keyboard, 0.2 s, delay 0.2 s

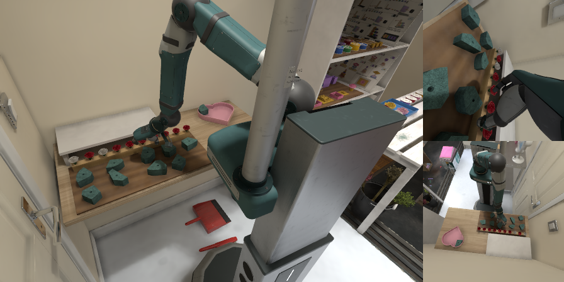R -246 633 778, -6 87 49, -99 -1 -10, 45, tips 15 5 125, 15 88 125, 6 44 74. Base. Camera 734, 3 61 79, 100 -6 0

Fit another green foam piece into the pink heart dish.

> f4 k4 e4
